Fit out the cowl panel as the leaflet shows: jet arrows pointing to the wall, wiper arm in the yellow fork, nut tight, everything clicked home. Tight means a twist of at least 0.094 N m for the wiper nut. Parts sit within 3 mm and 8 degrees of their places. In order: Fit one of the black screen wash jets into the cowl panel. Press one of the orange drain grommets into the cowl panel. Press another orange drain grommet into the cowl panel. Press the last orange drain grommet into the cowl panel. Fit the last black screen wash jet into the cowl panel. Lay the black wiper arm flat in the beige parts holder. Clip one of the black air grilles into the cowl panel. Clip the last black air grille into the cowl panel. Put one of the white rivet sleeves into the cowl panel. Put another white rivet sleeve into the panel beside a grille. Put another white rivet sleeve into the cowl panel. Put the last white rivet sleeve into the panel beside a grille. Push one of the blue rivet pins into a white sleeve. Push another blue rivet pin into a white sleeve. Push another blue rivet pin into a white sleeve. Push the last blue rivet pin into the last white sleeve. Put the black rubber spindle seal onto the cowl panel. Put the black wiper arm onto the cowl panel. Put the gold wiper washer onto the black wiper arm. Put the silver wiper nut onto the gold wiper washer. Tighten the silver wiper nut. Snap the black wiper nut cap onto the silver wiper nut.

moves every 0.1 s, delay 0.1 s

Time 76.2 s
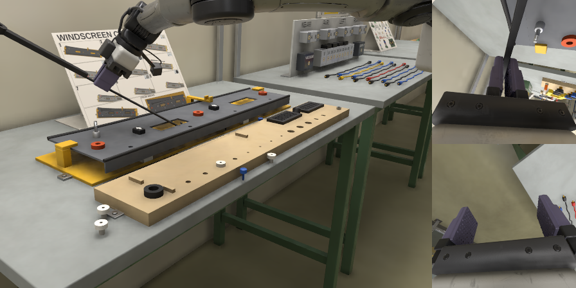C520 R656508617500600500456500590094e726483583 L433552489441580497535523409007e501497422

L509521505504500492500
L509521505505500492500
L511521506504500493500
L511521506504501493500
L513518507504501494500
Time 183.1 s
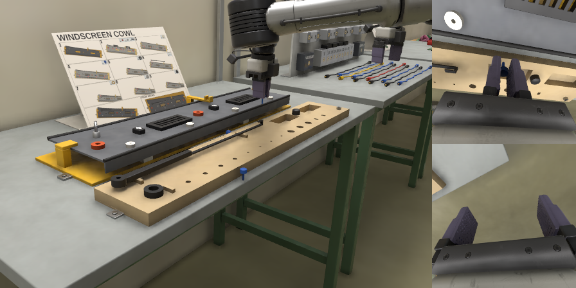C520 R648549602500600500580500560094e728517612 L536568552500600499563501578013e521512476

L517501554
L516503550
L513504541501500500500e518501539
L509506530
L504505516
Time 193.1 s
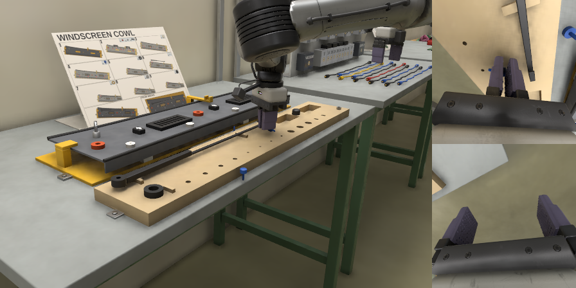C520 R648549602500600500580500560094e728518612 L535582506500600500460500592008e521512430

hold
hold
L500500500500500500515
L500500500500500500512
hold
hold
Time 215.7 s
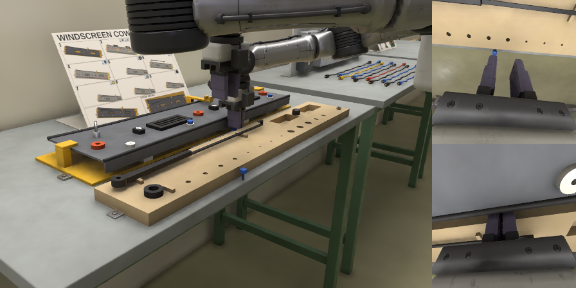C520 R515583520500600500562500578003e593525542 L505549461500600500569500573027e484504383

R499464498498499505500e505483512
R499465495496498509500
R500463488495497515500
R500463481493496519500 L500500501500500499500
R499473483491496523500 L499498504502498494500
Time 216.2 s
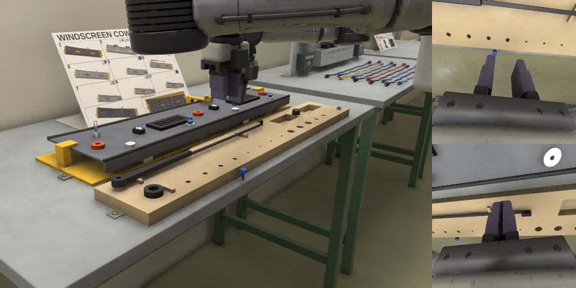C520 R515564518487599496560511579003e597517549 L505549461500600500569500573028e484504383

R498484487490496526500 L497496508504495487500
R497490490490495528500 L496494513506492480500
R497491490490495528500e532524512 L495492516507491475500
R497490490490495528500 L494491517508491473500
R498490489490495528500 L494491518509491473500
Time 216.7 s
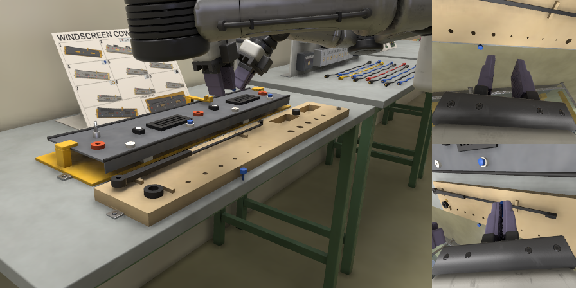C520 R513554510442578476536551578003e615528557 L503547467531595510556473579028e484507381

R499490489490495528500 L494490518509490473500
R500490489490495528500 L494489518508490473500
R500490488490495529500 L493489518508490473500
R500490488490495529500 L493489518508491473500e502513505
R501490487490495528500 L494490517508491473500
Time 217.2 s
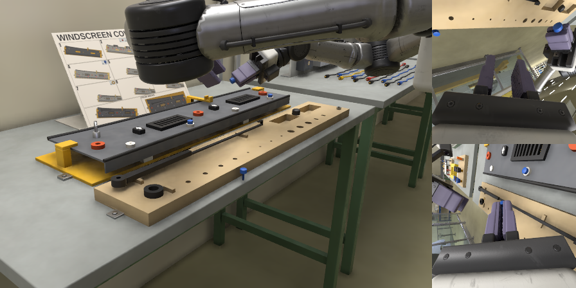C520 R513548504416534459497573568003e627544555 L500541477568566532520442579028e485514383

R502490487490495527500 L495490518508490473500
R502491487491496527500 L499492519508491475500
R502491489491496526500e493489505 L503494519507492478500
R503493491492496521500e491490503 L511499519504495487500
R503495493495497516500e492495500 L516503517
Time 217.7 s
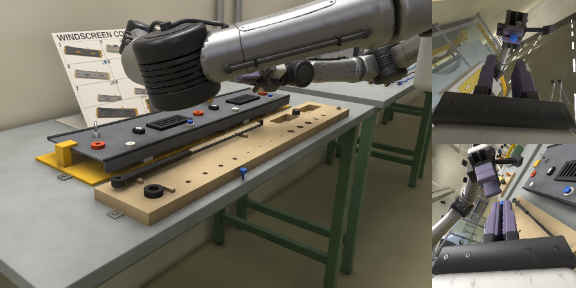C520 R514543498413489451460572556003e628544555 L499537485582530549483432571028e487522386

R502497496497499509500e495499499 L513503510
Re498501499
R500499499 L500500500
hold
L501500501
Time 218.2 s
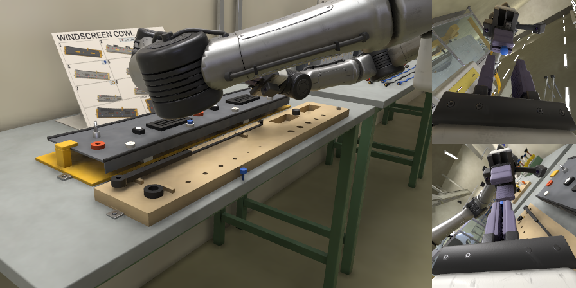C520 R515542496418474450448568551003e626543555 L504538490582526550479432570028e487524388

L506501504
L511503507
L513504508500500501500
L513504508
L512504507
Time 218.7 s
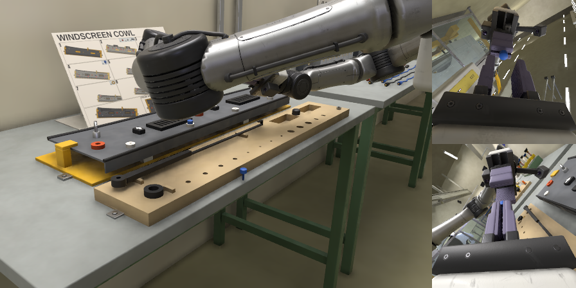C520 R515542496417474450448568551003e626543555 L507539492582527550479432570028e488525390

L512504507e500500503
L511503506
L509503506
L505502504
hold
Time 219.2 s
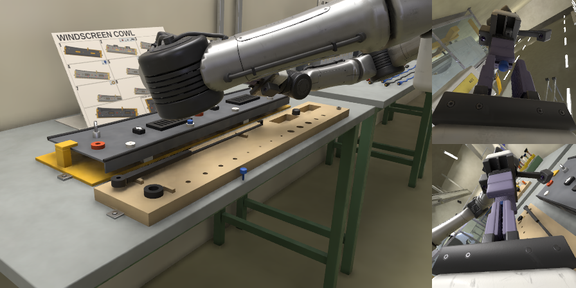C520 R515542496417474450448568551003e626543555 L513541496582527550480432570028e488526392

hold
L500500499500500500472
hold
hold
hold
hold
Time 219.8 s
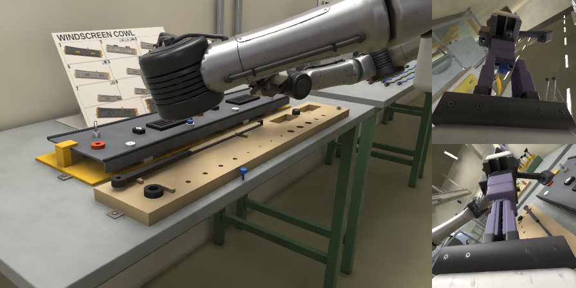C520 R515542496417474450448568551003e626543555 L514541496582527550480432570020e488526392

hold
hold
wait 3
R500500500500499500515
R500500500500499500510
R500500500500500500500
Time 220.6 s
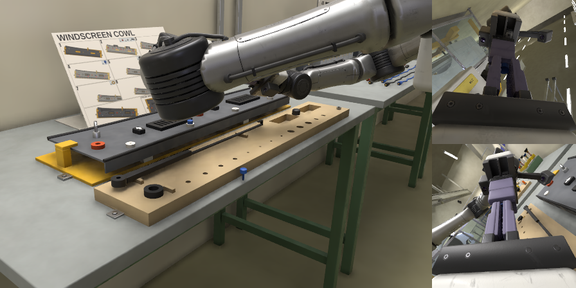C520 R515542496418474449447568551003e626542555 L514541496582527551479432570013e488526392

hold
hold
hold
hold
hold
R511504507
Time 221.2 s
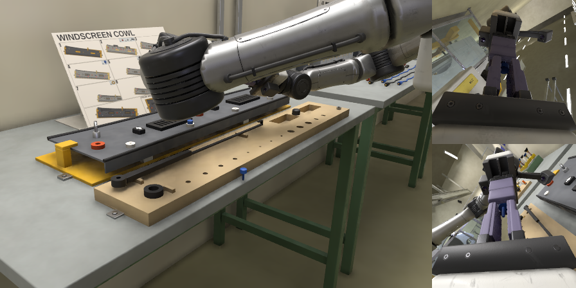C520 R515542496418474450447568551013e626543555 L514541496582527550480432570013e488526392

R522507514500500499500 L498499499
R532509521501501496500 L491497495
R535509524503502491500 L482494488499500501500
R534508525505504483500 L476494480498501504500
R531505524507505476500 L477496476497503509500
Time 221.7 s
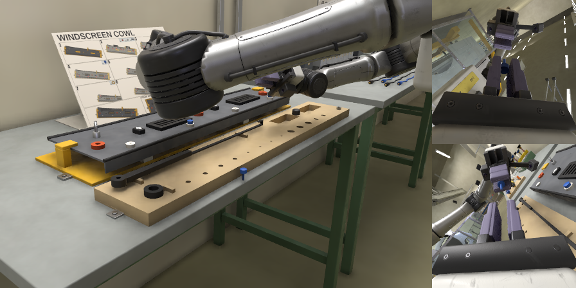C520 R528545505414483451455571554013e639541560 L508539493582528550480432571013e487525390

R530504523508505473500 L486501477495506516500
R531504523508505472500 L495506480493508522500
R532504524508505472500e529485508 L501509481493509525500
R532504525509506472500e521471514 L502509481492510525500
R531503526509506472500 L502509480492510525500e496477496
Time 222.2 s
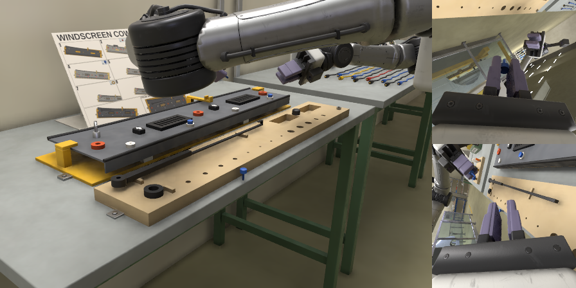C520 R547548519415538462502573568013e662535565 L504542480570563534516440578013e485514384

R532503526509506472500 L502509480492509526500e497479496
R533503525508505472500 L502509480492509526500
R534503525508505472500 L502509480492509525500
R534502525508506472500 L501508481492509525500
R534502525509506472500 L500507481493509525500
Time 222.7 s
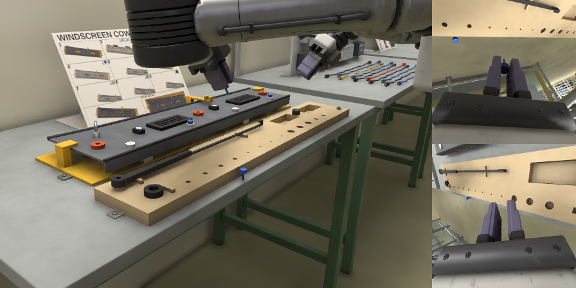C520 R564549532442579479542551575013e667519570 L505546470537592514551467579013e484506382

R534502525508506472500 L500506481493509524500
R534501525508505472500 L501506482493508523500
R534500525508505472500 L501505486494507519500
R532500524508505474500 L501504492495505514500
R526499519507505478500 L502505508
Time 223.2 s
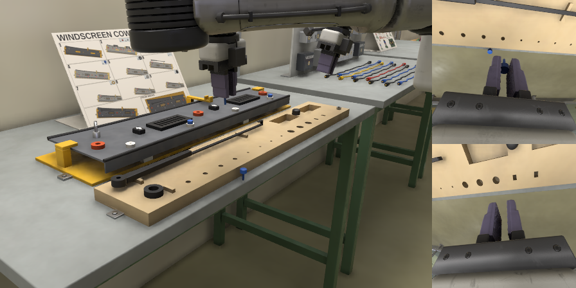C520 R581549543480598494564518575013e667512572 L505549462504600502568496573013e484503382

R519499514505504483500 L503507525499500502500
R510499509503502491500 L505509540500499500500e498503543
L506511549500498500500
R500501500500500499500 L507512553
L507513553500498500500
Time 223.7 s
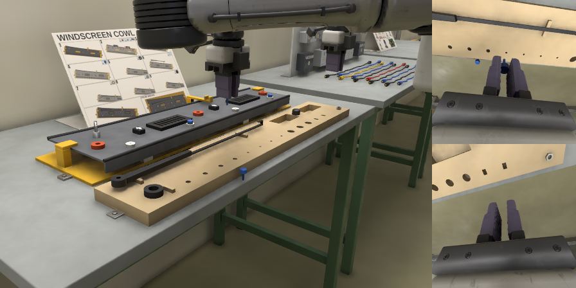C520 R588549548500600500569500572013e666508573 L508554482500600499567500574013e484505404

L507512554
L507512554501498500500
L508513554
L507513554501498500500e519505550
L507513555
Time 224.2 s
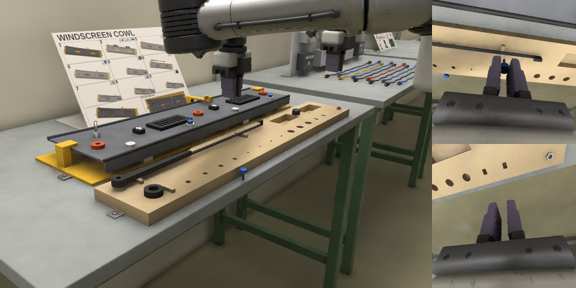C520 R588549548500600500569500572013e665508573 L512561510501600499565500576013e491510432

L506512554501499501500
L507513553501498501500
L507513549
L505513539500499500500
L503512527500499500500
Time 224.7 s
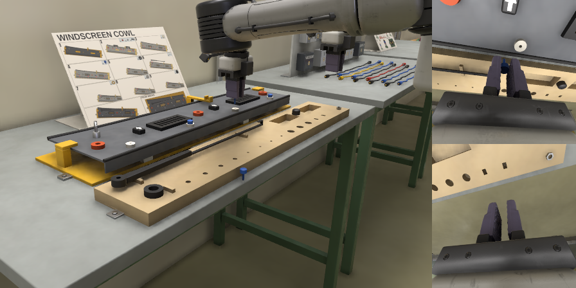C520 R588549548500600500569500572013e665508573 L515567534500600500563500578013e503512452

L501508514
hold
hold
hold
L500502500501500500500
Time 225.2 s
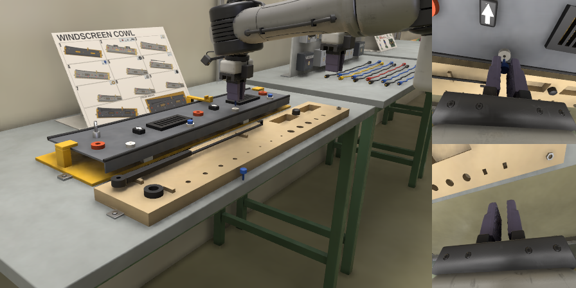C520 R588549548500600500569500572013e665508573 L515569540500600500562500578013e510514459

L500505500502500501500
L500507500
L500508500
hold
L500502500
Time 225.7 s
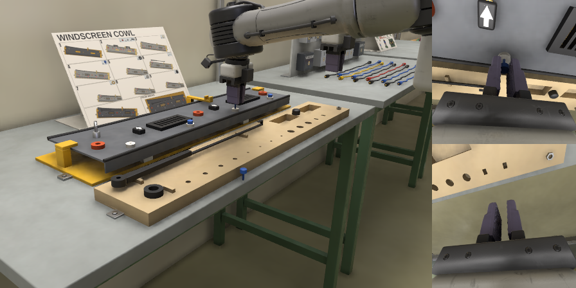C520 R588549548500600500569500572013e666508573 L515572540499600501562500578013e510516458

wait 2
L500504500
L500507500
L500509500
L500510500
L500511500
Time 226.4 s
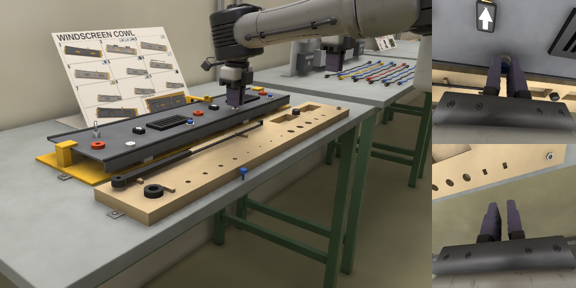C520 R588549548500600500569500572013e665508573 L515574540499600501562500578013e510517458

L500511500e502502502
L500510500
hold
hold
L500503500
L500499500
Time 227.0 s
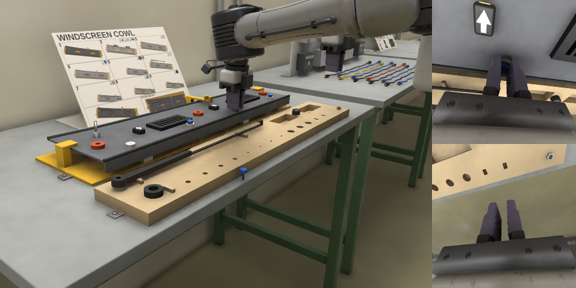C520 R588549548500600500569500572013e665508573 L515576540499600501563500578013e511517459

L500498500
hold
hold
L500499500
L500500500500500500514
L499500500500500500510
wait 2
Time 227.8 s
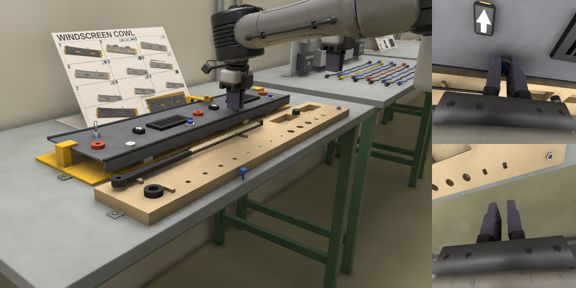C520 R588549548500600500569500572013e666508573 L515576540499600502563500578013e511517459

L500500500
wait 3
L500494500
L500488498500500500507
L500485484
L501486467
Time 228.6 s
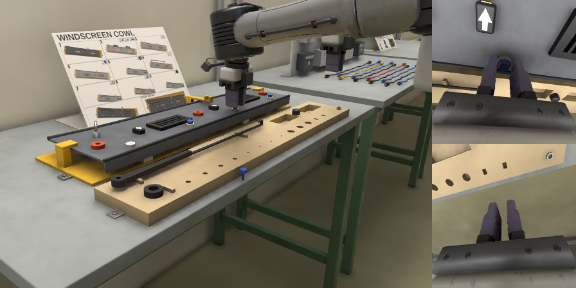C520 R588549548500600500569500572013e666508573 L515573539499600502562499578023e508515456

L501491452
L501497446e468497453
L501501444499500499500
L501502443
L501502443
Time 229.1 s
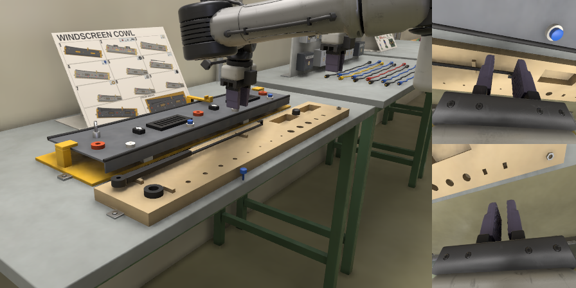C520 R588549548500600500569500572013e666508573 L515570517499600502562499578030e495514438

L502502443
L502502443
L502502443e488497450
Re500496500 L501503443e491495451
L501502443
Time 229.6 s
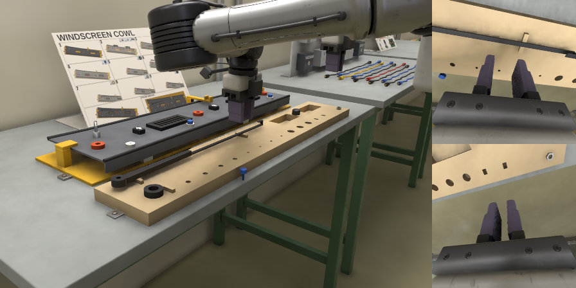C520 R588549548500600500569500572013e666508573 L516570487499600502562499578030e486514412

L502502443499500499500
L502503444
R500500500 L502503445
L501504449
L501505458
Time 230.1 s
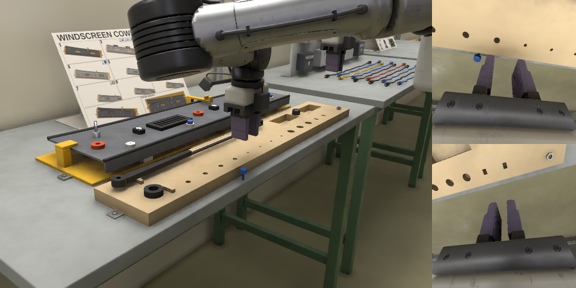C520 R588549548500600500569500572013e666507573 L517571456500600501562499578030e486512378

L501507470
L501505485
hold
hold
L500500500
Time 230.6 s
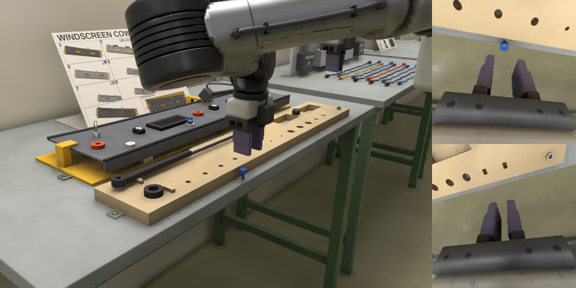C520 R588549548500600500569500572013e666507573 L517574445500600501562499578030e487512370

L500501499
L500509499
L500517500499500500500
L500522500
L499522501
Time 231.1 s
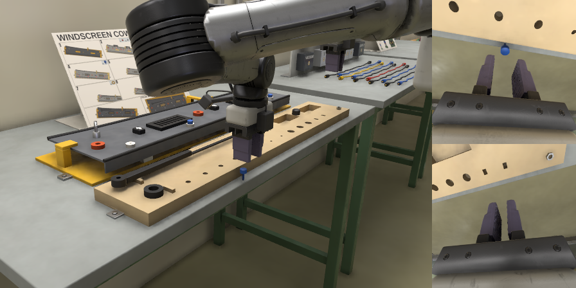C520 R588549548500600500569500572013e665507573 L517580445500600500562500578030e488514371

L500520500e500506503
L500515500
L500508500
hold
hold
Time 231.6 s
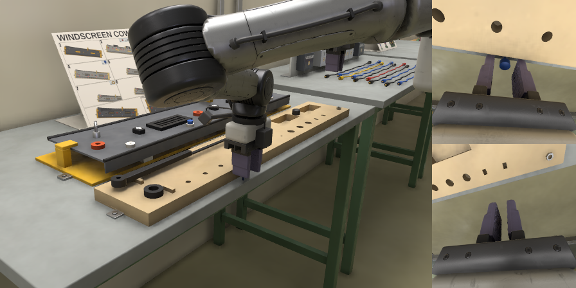C520 R588549548500600500569500572013e665507573 L517586445500600500562500578030e488517372

L500500500500500500470
hold
hold
hold
hold
hold
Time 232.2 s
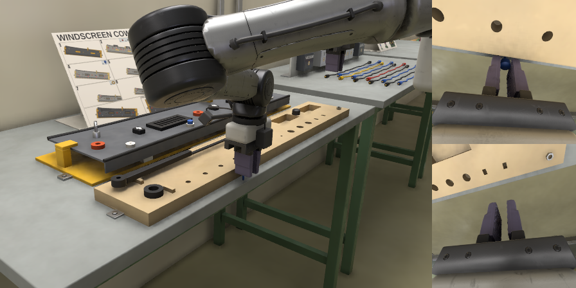C520 R588549548500600500569500572013e665508573 L517586445500600500562500578013e488517372

hold
hold
L499487500
L499474500
L499465500
L498464501
